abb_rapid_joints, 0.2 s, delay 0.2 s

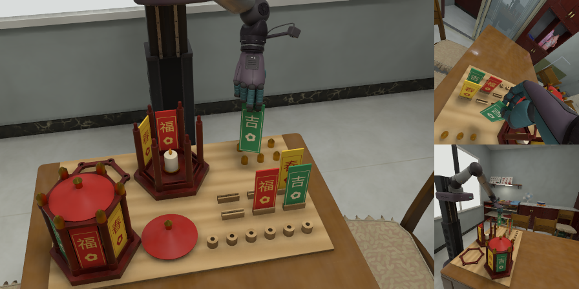R joints 16 74 56 113 55 -71 -52, 495 170 1050, 2 1 -100, 96 -29 1, 0, tips 17 43 122, 22 58 122, 4 57 121, -10 40 66, -21 39 60. Torso joints 956. Base. Camera 1427 -115 1756, -74 15 -65, 19 98 0
MoveAbsJ [15.7,73.8,55.6,113.2,54.7,-70.5,-52.2], vmax, fine, tool0;
g_MoveTo 0.0;
Set_thumb [17.0,42.8,121.7];
Set_index [22.0,58.1,122.2];
Set_middle [3.5,56.6,121.1];
Set_ring [-9.7,40.3,65.7];
Set_little [-21.3,38.9,59.5];
Set_torso [956.3];
Set_base [0.0,0.0,0.0];

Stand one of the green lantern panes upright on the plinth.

MoveAbsJ [17.8,74.3,57.3,122.9,61.6,-85.1,-31.7], vmax, fine, tool0;
Set_thumb [17.8,51.1,118.5];
Set_index [21.6,53.3,120.4];
Set_middle [3.9,52.7,119.1];
Set_ring [-9.7,40.5,65.3];
Set_little [-21.0,39.4,59.0];
